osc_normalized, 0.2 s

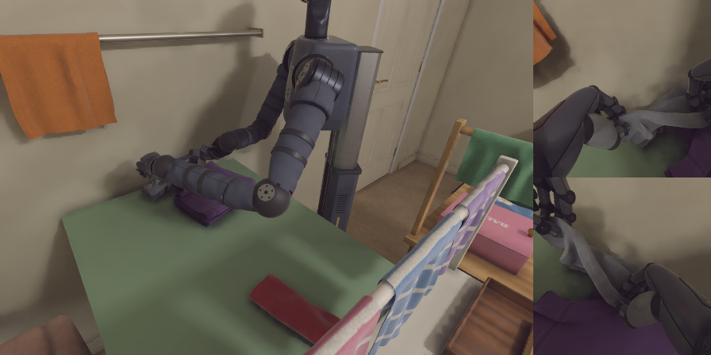R 473 46 872, 29 8 -95, 77 -61 18, 2, tips 17 44 120, 20 60 125, 4 60 125, -13 57 122, -28 59 109. L 571 141 937, 20 -45 -87, -62 63 -47, 1, tips 17 -45 121, 21 -61 125, 4 -60 125, -12 -54 121, -28 -57 109. Base. Camera 237 974 1441, -4 -85 -53, -100 3 3

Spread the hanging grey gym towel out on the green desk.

[-0.008, 0.009, 0.013, -0.021, -0.029, 0.001, 1.00, 0.000, 0.000, 0.000, 0.001, -0.007, 0.001, 0.000, 0.000, 0.000, 0.000, -0.012, 0.000, 0.000, 0.000, 0.000, 0.000, 0.000, 0.000, 0.000, 0.000, 0.000, 1.00, 0.000, 0.000, 0.000, 0.000, 0.000, 0.000, 0.000, 0.000, 0.000, 0.000, 0.000, 0.000, 0.000, 0.000, 0.000, 0.000, 0.000, 0.000]
